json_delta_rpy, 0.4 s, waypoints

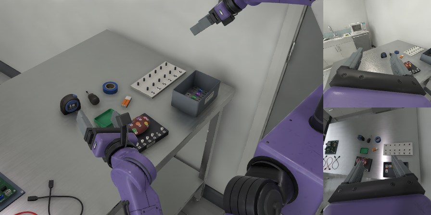R 578 -207 365, 60 32 -73, 32 -94 -14, 80. L 466 329 349, 94 -34 -7, -35 -88 -32, 80. Camera -84 771 981, 48 -60 -64, -73 -67 8

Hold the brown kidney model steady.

{"right": {"position": {"x": 7.5, "y": 24.4, "z": -25.6}, "rotation": {"roll": -5.6, "pitch": -7.6, "yaw": 3.6}, "grip": 0.77}, "left": {"position": {"x": 17.1, "y": -21.5, "z": -20.4}, "rotation": {"roll": -1.7, "pitch": 9.1, "yaw": 1.4}, "grip": 0.21}}
